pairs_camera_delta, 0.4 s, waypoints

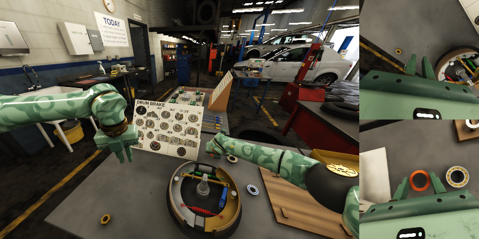R 201 186 676, 14 42 90, 97 11 -21, 52. L -185 134 413, 0 85 52, 97 -12 20, 16. Base. Head 14 31. Camera 1395, 0 -86 -51

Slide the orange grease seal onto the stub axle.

R: position x=-45 y=-39 z=-131 rotation rx=+0.2 ry=+5.9 rz=+3.7 grip=-10 | L: position x=+0 y=+0 z=+0 | base forward=+0 left=+0 turn_left=+0.0
